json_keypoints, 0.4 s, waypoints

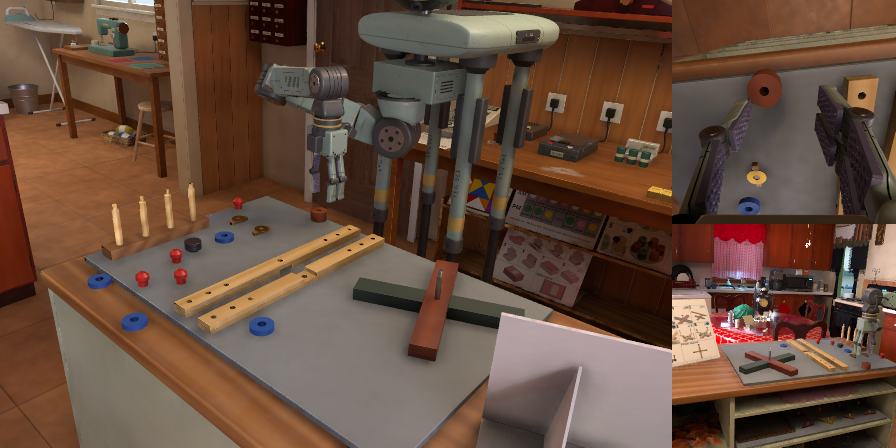R 513 33 97, 0 1 -100, 3 100 1, 58. Base. Camera 1354 914 556, -64 -65 -41, -72 69 4
{"arm": {"points": [512.8, 32.0, 216.5, 512.2, -5.8, 96.2, 514.5, 71.8, 96.8]}, "base": [0.0, 0.0, 0.000]}

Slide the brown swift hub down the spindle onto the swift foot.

{"arm": {"points": [510.1, 13.8, 203.3, 508.4, -25.1, 83.3, 512.6, 52.5, 83.3]}, "base": [0.0, -0.1, 0.000]}
